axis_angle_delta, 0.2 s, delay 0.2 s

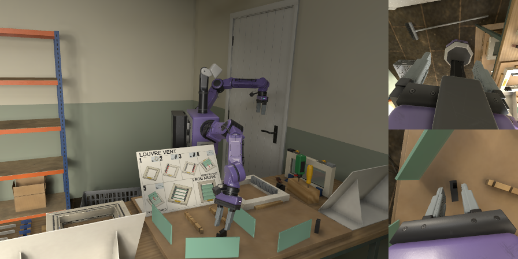R -14 -890 94, -25 -25 -93, -72 70 0, 36. L 523 181 371, 0 0 -100, 0 -100 0, 94. Base. Camera -292 -1909 708, 15 97 -22, 99 -14 3

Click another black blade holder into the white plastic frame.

right position: -0.1 0.0 -1.6; rotation: -0.04 0.01 -1.00 2.2
left position: 0.0 0.0 0.0
base: 0.0 0.0 0.0
